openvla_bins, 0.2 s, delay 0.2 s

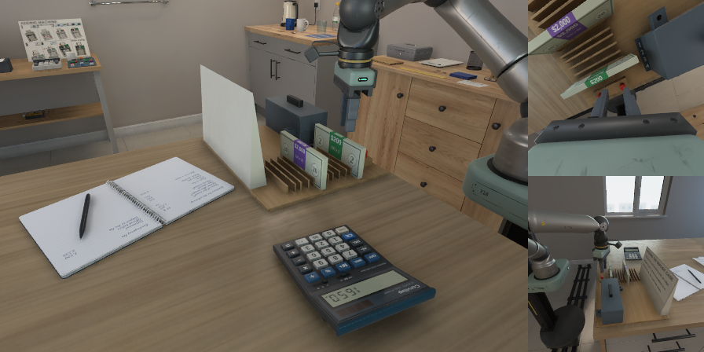R 180 -114 739, 1 87 48, -9 -48 87, 26. Base. Camera 350, -1 -87 -49

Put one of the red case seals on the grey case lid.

137 140 121 127 106 114 61 128 128 128
